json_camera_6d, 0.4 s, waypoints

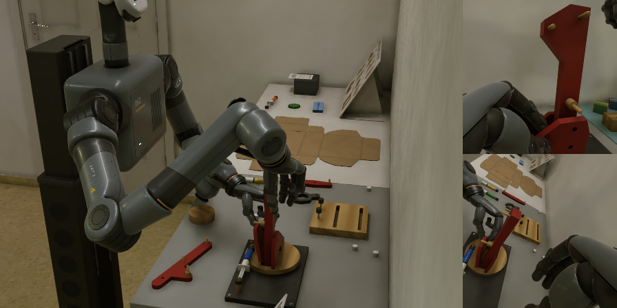R 104 103 1254, 1 91 41, 56 -34 75, 30, tips 17 23 123, 26 70 125, 6 70 124, -13 40 67. L 79 189 1532, 12 90 -42, -93 25 27, 2, tips 17 -38 123, 24 -57 125, 6 -57 124, -14 -43 56. Base. Camera 907, -1 -91 -41
{"right": {"position": [0.104, 0.103, 1.254], "rotation": [-0.828, -0.221, 0.516, 0.561, -0.344, 0.753], "gripper": 0.030, "thumb": [0.017, 0.023, 0.123], "index": [0.026, 0.070, 0.125], "middle": [0.006, 0.070, 0.124], "ring": [-0.013, 0.040, 0.067]}, "left": {"position": [0.079, 0.189, 1.532], "rotation": [-0.350, -0.355, -0.867, -0.930, 0.246, 0.275], "gripper": 0.002, "thumb": [0.017, -0.038, 0.123], "index": [0.024, -0.057, 0.125], "middle": [0.006, -0.057, 0.124], "ring": [-0.014, -0.043, 0.056]}, "base": [0.000, 0.000, 0.000]}

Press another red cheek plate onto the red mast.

{"right": {"position": [0.104, 0.103, 1.254], "rotation": [-0.828, -0.220, 0.516, 0.561, -0.344, 0.753], "gripper": 0.030, "thumb": [0.017, 0.023, 0.123], "index": [0.026, 0.070, 0.125], "middle": [0.006, 0.070, 0.124], "ring": [-0.013, 0.041, 0.066]}, "left": {"position": [0.079, 0.192, 1.535], "rotation": [-0.328, -0.356, -0.875, -0.936, 0.250, 0.249], "gripper": 0.000, "thumb": [0.023, -0.072, 0.105], "index": [0.022, -0.036, 0.115], "middle": [0.006, -0.040, 0.115], "ring": [-0.013, -0.043, 0.056]}, "base": [0.000, 0.000, 0.000]}
